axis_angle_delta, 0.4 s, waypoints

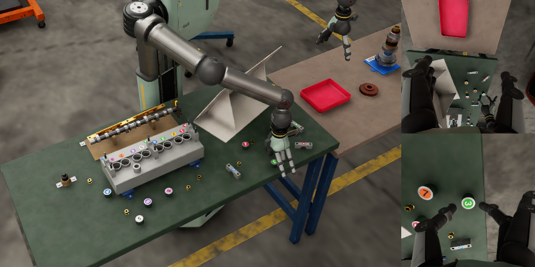R 632 -50 40, 0 1 -100, 94 -34 0, 43, tips 0 -32 145, 23 100 131, 0 29 146, -23 100 131. L 564 391 321, 1 0 -100, 97 -24 1, 126, tips 0 76 145, 23 -74 147, 0 -74 147, -23 -74 147. Base. Camera 1267 -1135 1438, -49 50 -72, 72 70 0

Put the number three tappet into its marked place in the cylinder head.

right position: 0.0 -0.1 -1.6; rotation: -0.65 0.76 0.05 0.1; gripper: 3.1; thumb: 0.0 0.6 0.0; index: 0.0 0.3 -0.3; middle: 0.0 -0.7 0.0; ring: 0.0 0.3 -0.3
left position: 0.0 0.0 0.0; rotation: -0.23 0.35 -0.91 0.1
base: 0.0 0.0 0.0
